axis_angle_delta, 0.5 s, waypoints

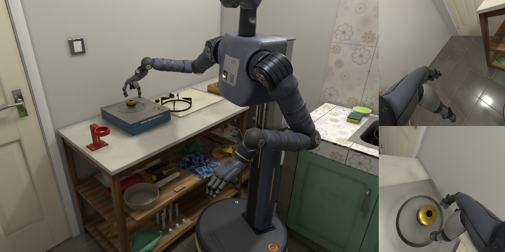R 450 -585 148, 1 -1 -100, 80 -60 1, 73, tips 15 2 125, 24 90 126, 6 90 126, -10 40 62, -22 40 55. L 305 319 66, 0 0 -100, -100 0 0, 96, tips 15 12 123, 21 -106 124, 4 -106 125, -13 -107 122, -28 -104 102. Base. Camera 706 1047 729, -32 -84 -44, -93 36 -2

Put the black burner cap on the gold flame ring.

right position: -10.6 -10.2 -0.8; rotation: 0.01 -0.01 1.00 14.4; gripper: 7.3; thumb: 0.0 0.1 0.0; index: 0.0 0.0 0.0; middle: 0.0 0.0 0.0; ring: 0.0 0.0 0.4; little: 0.1 -0.1 0.4
left position: -0.1 0.0 0.0; rotation: 0.64 -0.77 0.01 0.1
